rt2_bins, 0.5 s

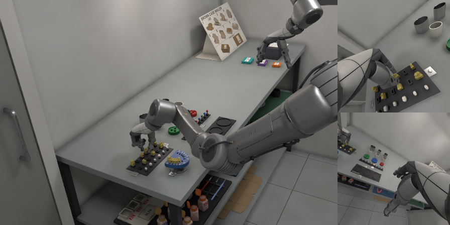R 515 -250 308, 0 0 -100, 100 0 0, 104, tips 9 -10 133, 25 112 135, 7 113 135, -11 113 131. L 804 191 29, 0 0 -100, -98 -22 0, 6, tips 16 -34 135, 17 -67 135, 7 -47 80, -11 -43 71. Base. Camera -137 938 843, 64 -60 -48, -72 -69 -8

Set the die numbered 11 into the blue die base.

0 128 128 128 128 128 128 0 128 128 128 128 128 128 128 128 128 128 128 128 128 128 128 128 128 128 255 129 124 127 129 132 128 128 128 128 128 128 128 128 128 128
